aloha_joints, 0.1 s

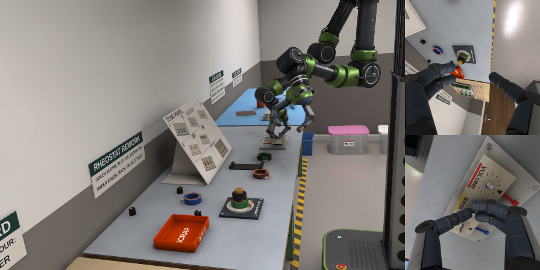R joints -36 27 42 -3 -109 -2, 441 33 28, 1 -1 -100, 78 63 0, 0, tips 0 -8 127, 12 6 129, -12 11 131. L joints 42 -3 115 -37 -106 -56, 345 558 229, 31 39 -87, -94 24 -23, 56, tips 0 37 134, 12 -36 136, -12 -36 136. Torso joints 836. Base. Camera 227 1777 572, 32 -91 -28, -95 -30 -9
[0.726, -0.061, 2.003, -0.651, -1.844, -0.969, 0.44, 0.000, 0.037, 0.134, 0.012, -0.036, 0.136, -0.012, -0.036, 0.136, -0.628, 0.467, 0.738, -0.044, -1.897, -0.043, 0.00, 0.000, -0.008, 0.127, 0.012, 0.006, 0.129, -0.012, 0.011, 0.131, 0.836, 0.000, 0.000, 0.000]

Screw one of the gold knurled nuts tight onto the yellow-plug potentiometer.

[0.726, -0.062, 2.005, -0.651, -1.843, -0.969, 0.44, 0.000, 0.036, 0.134, 0.012, -0.036, 0.136, -0.012, -0.036, 0.136, -0.540, 0.424, 0.808, 0.327, -1.843, 0.498, 0.00, 0.000, -0.006, 0.127, 0.012, 0.004, 0.128, -0.012, 0.006, 0.129, 0.836, 0.000, 0.000, 0.000]
